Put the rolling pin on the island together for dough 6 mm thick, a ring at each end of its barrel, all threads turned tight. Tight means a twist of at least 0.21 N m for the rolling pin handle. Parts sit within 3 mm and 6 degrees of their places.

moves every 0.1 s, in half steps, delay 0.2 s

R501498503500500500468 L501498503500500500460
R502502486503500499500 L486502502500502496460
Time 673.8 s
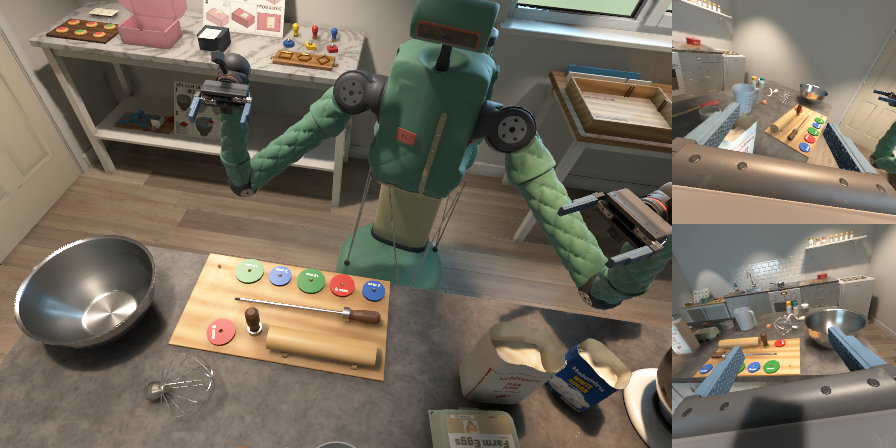C549 R438638445498509400400493501110e428755523 L618625358406508467466499594110e712735404

R505510460509498500500 L463512503501506487460
R507518433515496501500 L436522501501510478460
R511526410520496500500e477470478 L414530500502512472472e486454458
R510524412518498500500 L417528499501512474500
R511520430516498499500 L436522501501510478500
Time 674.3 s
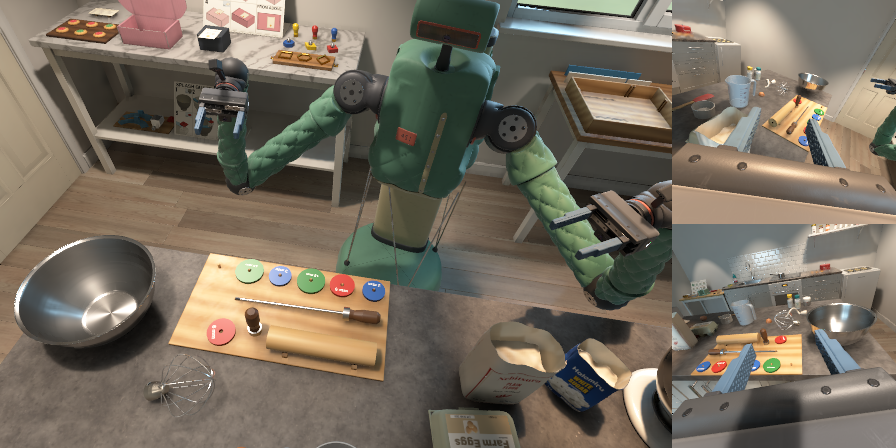C549 R440642432500519402400493499078e424751521 L606630357406522473472502596050e711728399

R508510460 L461512504502506486500
R505502485
hold
hold
hold
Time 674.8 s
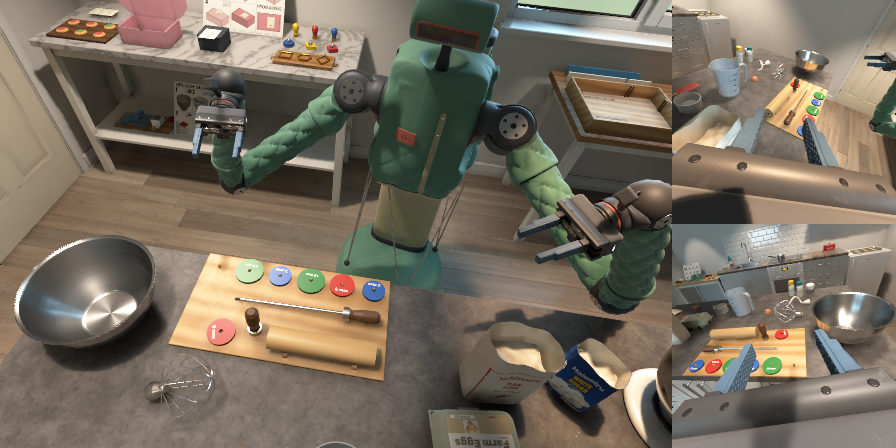C549 R441645422501526403400494497078e422747517 L597633357408532477477503597050e709722394

hold
R501496503
R500494504
L501496503
hold
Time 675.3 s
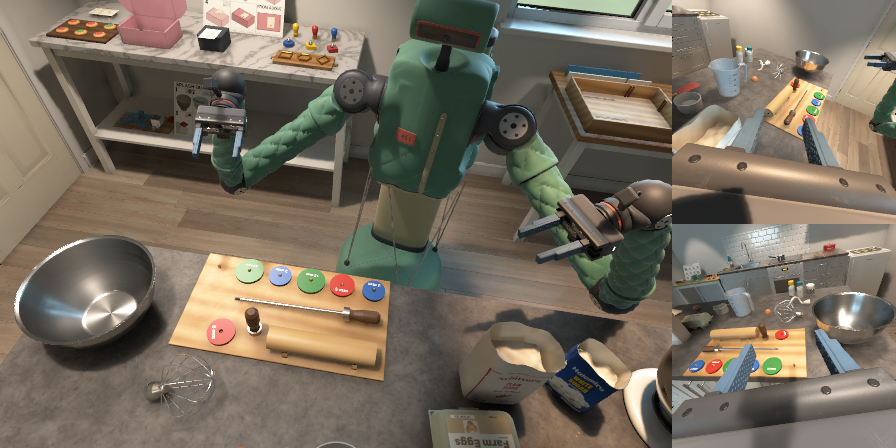C549 R441645422501526403400494497078e421747517 L597634357408532477477503597050e709722394

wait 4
Re504500500 Le495504502
Re508500502 L501498503e496504505
R501498503e512500503 Le497502507
Re513500506 Le499502511
Re514500507 Le499498511
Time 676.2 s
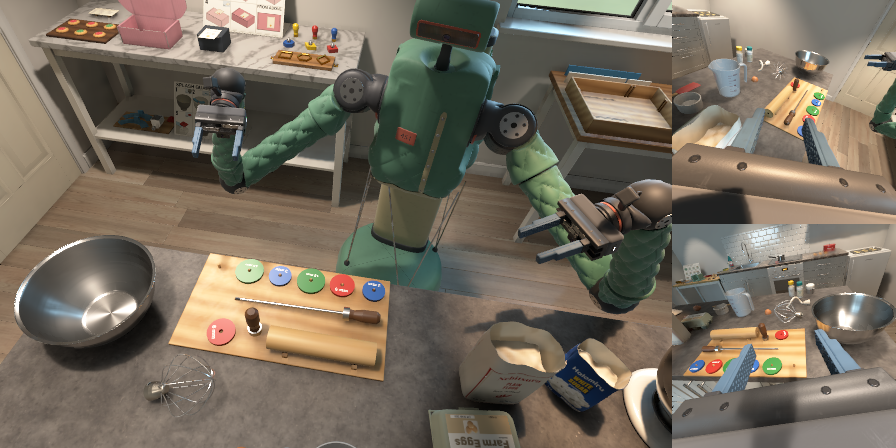C549 R441645422501526403400494497078e422746518 L597634357408532477477503597050e709722395

Re517500510 Le499498513
Re519498511 Le499498515
R501500503502500501500e521498512 Le500496518
R501500503e523498513 Le500496518
Re524498515 Le500496518
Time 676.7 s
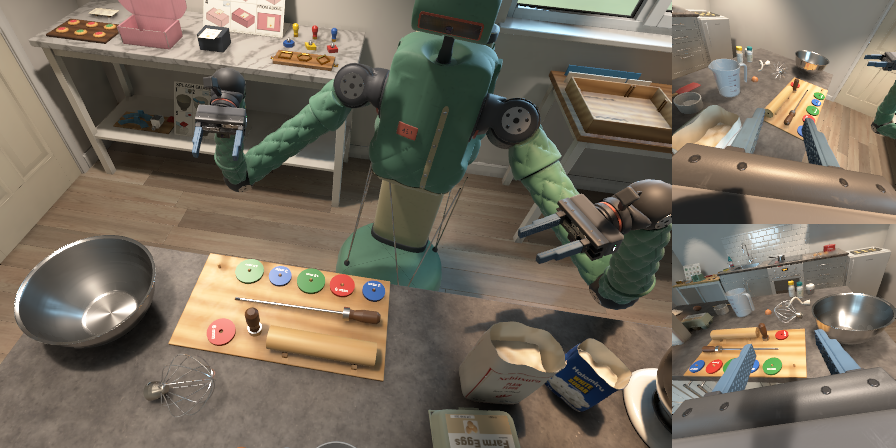C549 R441645422501526403400494497078e426746521 L597633357408532477477503597050e710721398

Re527498517 L501500503e501494521
Re529496518 Le501494522
Re530494521 Le502492525
Re532494522 Le502490525
Re534492522 Le502488525
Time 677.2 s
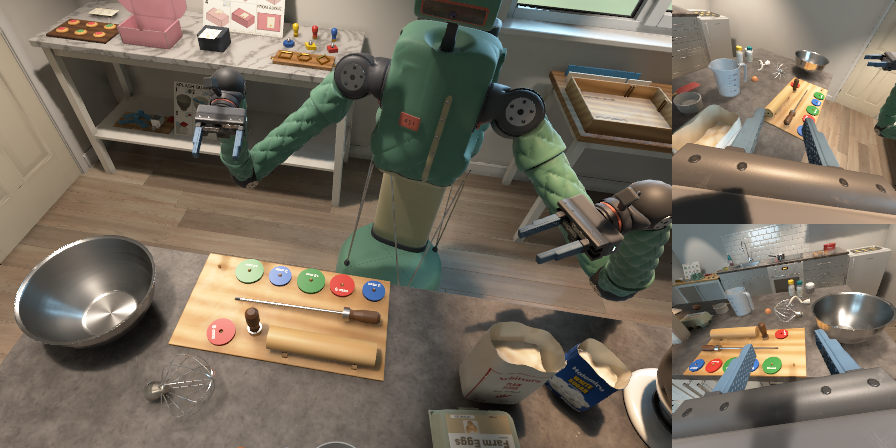C549 R441645422501526403400493497078e433744526 L597634357408532477477503597050e711718404

Re535492523 Le501488527
Re535490523 Le501488527
Re535488523 Le501488527
Re535488523 Le499486526
Re535486523 Le498486528
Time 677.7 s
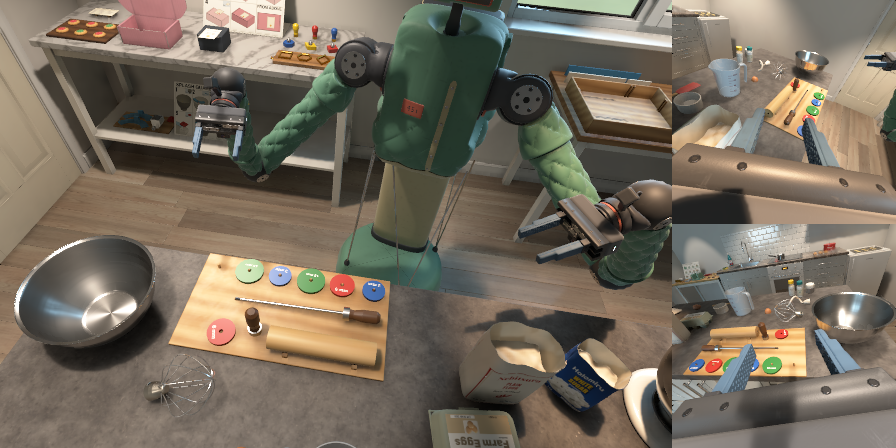C549 R441645422501526403400493497078e442741533 L597634357408532477477503597050e712715412

Re535484523 Le498486528
Re537482524 Le500484529
Re537482524 Le500482529
Re535480523 Le500482529
Re535480523 Le498482528
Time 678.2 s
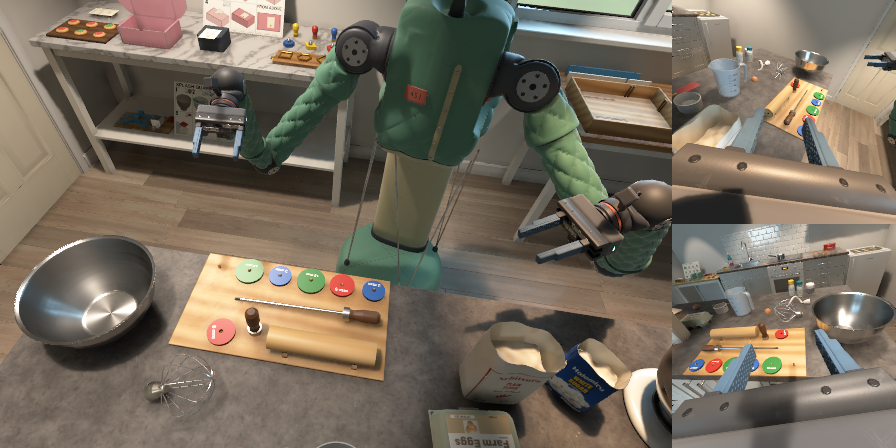C549 R441645422501526404400493497078e451737540 L597634357408532477477503597050e713711420

Re534478522 Le496482527
Re534476522 Le496482527
Re535476521 Le496480527
Re535474521 Le498478528
Re535474521 Le498478528
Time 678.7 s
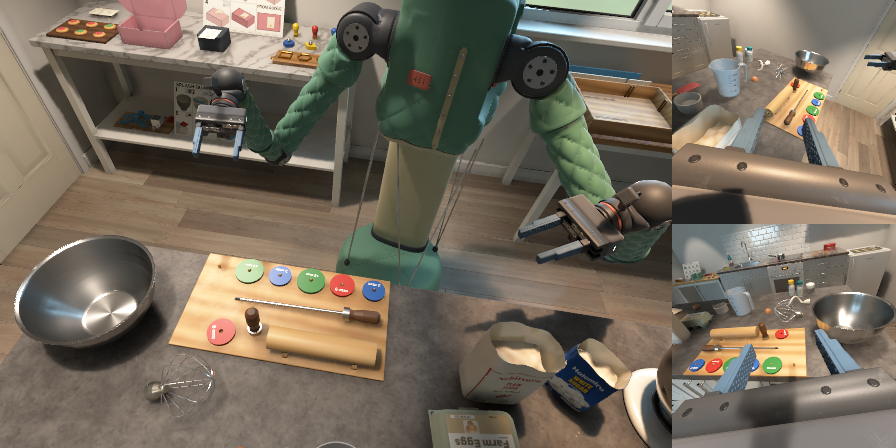C549 R441645422501526404400493497078e460731547 L597634357408532477477503597050e713706428

Re533472520 Le496478527
Re532470522 L499496502e494478526
Re531470519 Le494478526
Re531470519 Le496476527
R499496502e529468518 Le496476527
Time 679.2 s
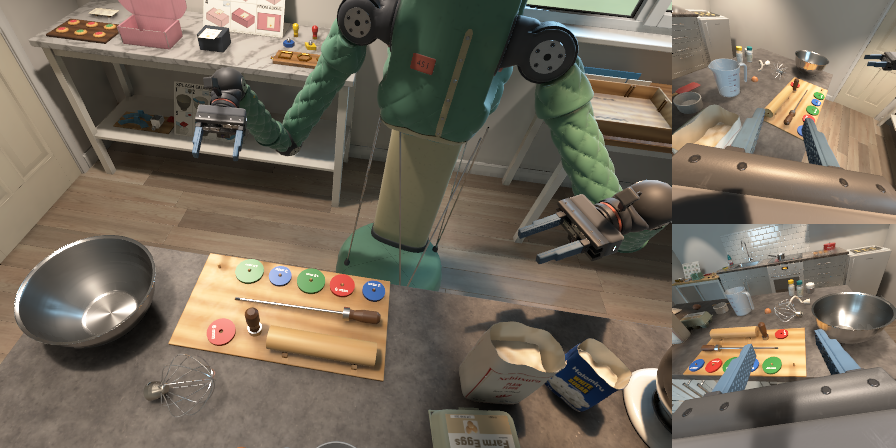C549 R441645422501526404400493497078e469724554 L597634357408532477477503597050e713700436

Re528470515 Le495476524
Re524474511 Le495480520
Re518480508 Le496484514
Re514482509 Le497486512
Re513482506 Le496486509
